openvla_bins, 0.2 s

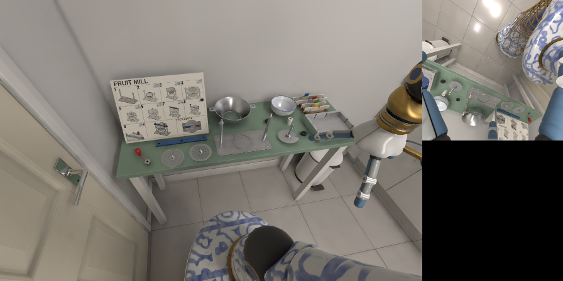R 355 64 478, 0 64 77, -98 15 -12, 142, tips 0 -109 127, 96 55 129, -94 55 129. Base. Head -11 50. Camera 1548, 0 -64 -77

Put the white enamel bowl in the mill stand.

128 128 128 128 128 128 255 128 128 128 128 128 128 128 128 128 156 92 128 128 128
